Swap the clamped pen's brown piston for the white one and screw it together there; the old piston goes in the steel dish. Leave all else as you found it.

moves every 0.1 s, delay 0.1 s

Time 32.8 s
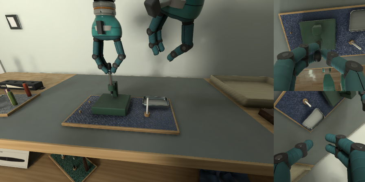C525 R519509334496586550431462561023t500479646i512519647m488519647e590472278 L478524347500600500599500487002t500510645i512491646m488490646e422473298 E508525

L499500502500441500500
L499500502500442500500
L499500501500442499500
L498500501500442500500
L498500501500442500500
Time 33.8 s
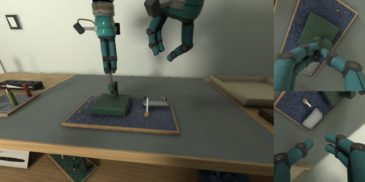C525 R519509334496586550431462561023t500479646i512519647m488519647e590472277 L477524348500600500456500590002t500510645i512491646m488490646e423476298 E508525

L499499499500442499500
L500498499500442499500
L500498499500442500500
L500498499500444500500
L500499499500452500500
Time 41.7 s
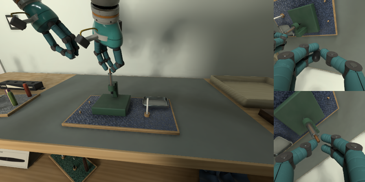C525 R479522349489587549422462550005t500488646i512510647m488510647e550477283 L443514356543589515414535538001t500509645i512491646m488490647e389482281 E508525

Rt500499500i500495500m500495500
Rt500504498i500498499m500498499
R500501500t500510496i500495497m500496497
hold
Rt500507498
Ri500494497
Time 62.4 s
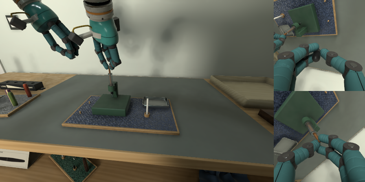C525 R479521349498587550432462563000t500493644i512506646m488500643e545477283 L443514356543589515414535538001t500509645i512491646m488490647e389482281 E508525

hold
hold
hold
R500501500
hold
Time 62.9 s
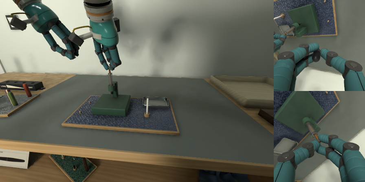C525 R479522349498587549432462563000t500493644i512506646m488500643e545477283 L443514356543589515414535538001t500509645i512491646m488490647e389482281 E508525

hold
hold
R500498499
R500495499
R501490500
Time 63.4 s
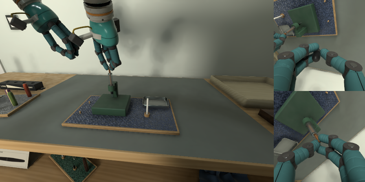C525 R479521349498587549432462563000t500493644i512506646m488500643e545477283 L443514356543589515414535538001t500509645i512491646m488490647e389482281 E508525

R501485501t500513494i500484492
R500480500
R500476500
R501474500500500501500
R503475501500501503500
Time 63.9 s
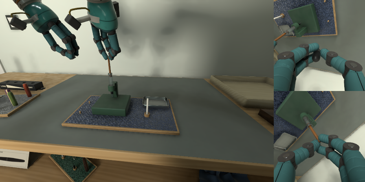C525 R479511349497587550432462563000t500493644i512506646m488500644e545473283 L443514356543589515414535538001t500509645i512491646m488490647e389482281 E508525

R514487501498506510500
R525500502497511518500
R533512504495515523500e549525499
R536517504494516525500
R536519504492516525500
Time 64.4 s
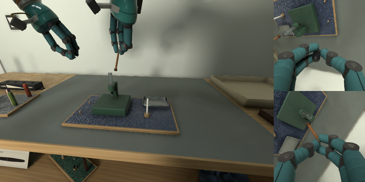C525 R490510350481586547457450575000t500493644i512506646m488500644e559476284 L443514356543589515414535538001t500509645i512491646m488490647e389482281 E508525

R536520504491516525500
R536521504490515525500
R536522503489515525500
R536522504487515525500
R536522504486514525500
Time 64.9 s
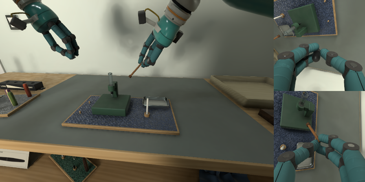C525 R509521352454579540504457590000t500493644i512506646m488500644e581495276 L443514356543589515414535538001t500509645i512491646m488490647e389482281 E508525

R534527503487512523500
R530532503488511520500i500483491m500493497
R523535503490508515500
R515536502492505511500
R508535501496503506500
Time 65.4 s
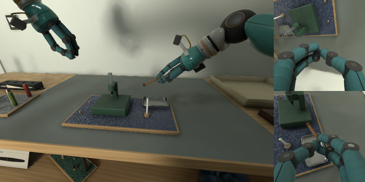C525 R524537353435567535533485593000t500493644i512506646m488500644e589510265 L443514356543589515414535538001t500509645i512491646m488490647e389482281 E508525

R504531501498502502500
R501523500
R500514500
R500507499
hold
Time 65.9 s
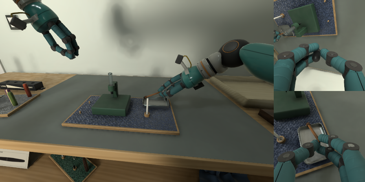C525 R525550354433566534536489593000t500493644i512506646m488500644e587516262 L443514356543589515414535538001t500509645i512491646m488490647e389482281 E508525

hold
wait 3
R500499501
hold
R499500501500500501500
hold
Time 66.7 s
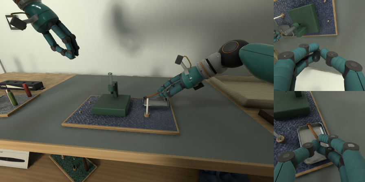C525 R525550354433566534536489593000t500493644i512506646m488500644e587516262 L443514356543589515414535538001t500509645i512491646m488490647e389482281 E508525

R500500500
hold
R500502499
R500505498
R500509498
R499511498
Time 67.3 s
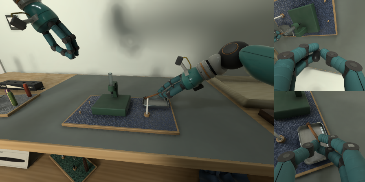C525 R525551353433566534536489593000t500493644i512506646m488500644e587517262 L443514356543589515414535538001t500509645i512491646m488490647e389482281 E508525

R499510498
R500507499
hold
hold
R500500499
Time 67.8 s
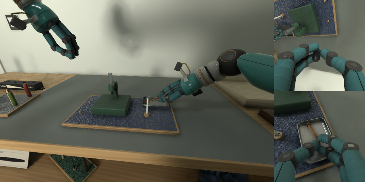C525 R525555353433566534536489593000t500493644i512506646m488500644e586518261 L443514356543589515414535538001t500509645i512491646m488490647e389482281 E508525

hold
hold
Rt500510496i500487494m500495498
Rt500503499i500495498m500498499
Rt500499500i500501500m500501500
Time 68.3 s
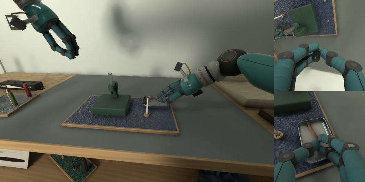C525 R525555352433566534536489593000t500493645i512506646m488500644e586518261 L443514356543589515414535538001t500509645i512491646m488490647e389482281 E508525

Rt500498500i500502500m500502500
Rt500497500i500503500m500503500
Rt500496500i500504500m500504500
Rt500489500i500511500m500515502
Rt500491500m500515502
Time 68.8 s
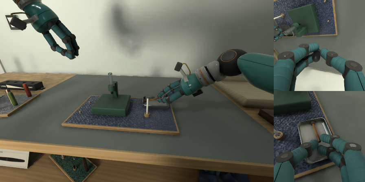C525 R525555352433566534536489593000t500489645i512510647m488503644e586518261 L443514356543589515414535538001t500509645i512491646m488490647e389482281 E508525

Ri500507500m500513502
hold
Rt500499500
R500498500
R500496500m500501500
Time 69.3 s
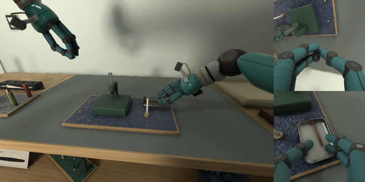C525 R525555352433566534536489593022t500480645i512519647m488518646e586518261 L443514356543589515414535538001t500509645i512491646m488490647e389482281 E508525

R500493500501499498500
R500489500503498496500e506493503
R499481499506495493500e509489504
R497475498509493489500e510487505
R494474495512490485500
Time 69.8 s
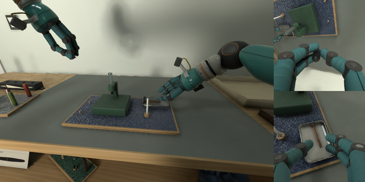C525 R525548352436569535530480593023t500480645i512519647m488519647e590514262 L443514356543589515414535538001t500509645i512491646m488490647e389482281 E508525

R492477491513488482500
R490481489514487480500
R490486489513486479500
R489490488512485480500
R489492488511485480500
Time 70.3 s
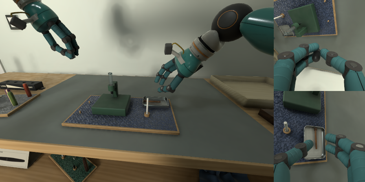C525 R521538348452578540501455589023t500480645i512519647m488519647e592508265 L443514356543589515414535538001t500509645i512491646m488490647e389482281 E508525

R488495487510485479500
R487495487510485479500
R487495487509485479500
R488496486508485479500
R488499486507484479500
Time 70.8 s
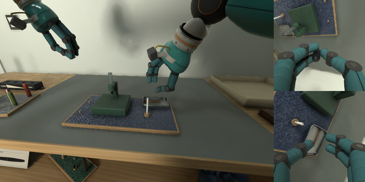C525 R515535340474585545453448571023t500480645i512519647m488519647e589498271 L443514356543589515414535538001t500509645i512491646m488490647e389482281 E508525

R488503487506484479500
R490510490504487483500
R492515492503491487500
R496514496501495493500
R498510499
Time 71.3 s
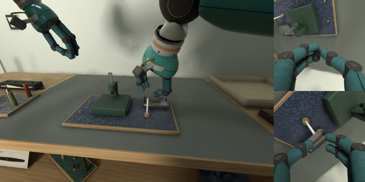C525 R510539335490587549424462553023t500480645i512519647m488519647e583496275 L443514356543589515414535538001t500509645i512491646m488490647e389482281 E508525

R500506500
hold
hold
R501503500t500503500i500495500m500496500
R502506501t500504500m500495500
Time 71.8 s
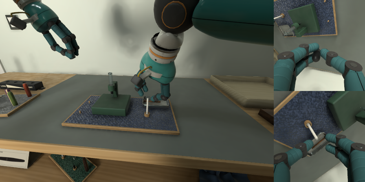C525 R510542335490587549424462552022t500480645i512519647m488519647e583497275 L443514356543589515414535538001t500509645i512491646m488490647e389482281 E508525

R501507501t500504500i500495500m500495500
R500506501t500504500i500494500m500495500
Rt500504500i500494500m500495500
R500501500t500504501i500494500m500495500
Rt500504501i500494500m500495500
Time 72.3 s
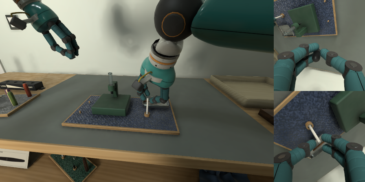C525 R510544335490587549424462552008t500486645i512511647m488512647e583498274 L443514356543589515414535538001t500509645i512491646m488490647e389482281 E508525

Rt500505500i500494500m500495500
Rt500506500m500495500
Rt500502499i500498499m500499499
Rt500506497i500494497m500497498
Rt500511494i500489494m500493496
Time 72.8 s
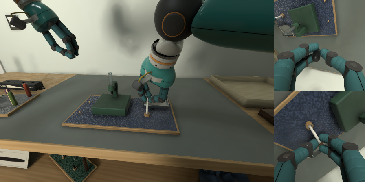C525 R510544335490587549424462552000t500491646i512507647m488506646e583498274 L443514356543589515414535538001t500509645i512491646m488490647e389482281 E508525

Rt500514493i500487494m500491496
hold
Ri500487494
Rm500495498
Ri500486494
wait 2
R500495500
R500489500
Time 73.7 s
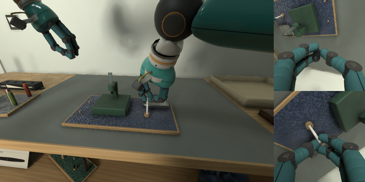C525 R510543335490587549424462552000t500493645i512506647m488501644e583498274 L443514356543589515414535538001t500509645i512491646m488490647e389482281 E508525

R499478500
R497469501e498481507
R493462503500502500500e491476510
R487459505500504499500
R479458508500506499500
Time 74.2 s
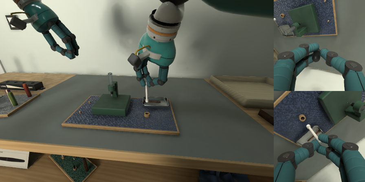C525 R507527336492587549425462554000t500493645i512506647m488501644e580488278 L443514356543589515414535538001t500509645i512491646m488490647e389482281 E508525

R473457511500508500500
R470459512500508500500
R468463512500508500500
R467474512500506500500
R466485513500504500500
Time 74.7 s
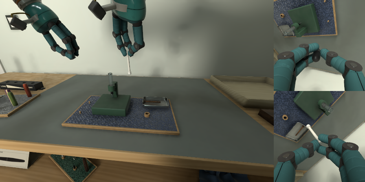C525 R492507343499587549433462564000t500493645i512506647m488501644e558475284 L443514356543589515414535538001t500509645i512491646m488490647e389482281 E508525

R469495513500502500500i500485493
R474501511
R482504507501501500500
R488502504
R495501502
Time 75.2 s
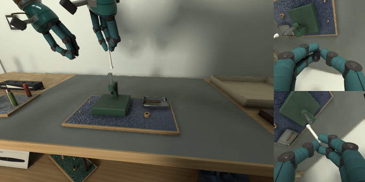C525 R480506347500587550435462566000t500493645i512506647m488501644e544471283 L443514356543589515414535538001t500509645i512491646m488490647e389482281 E508525

hold
hold
R500502501501500501500
R500503501
R500505501502500502500
